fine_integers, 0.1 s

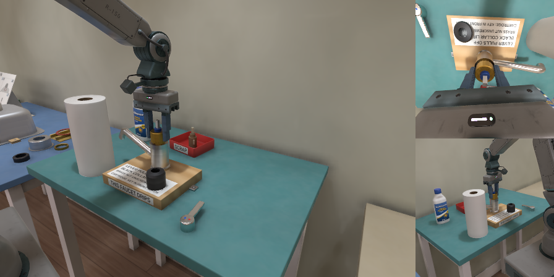R 489 29 131, 0 1 -100, -27 96 1, 42. Camera 100 -495 385, 69 61 -38, 67 -75 1
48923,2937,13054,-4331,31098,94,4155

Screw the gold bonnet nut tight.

48856,2957,13062,-3425,31224,93,3151
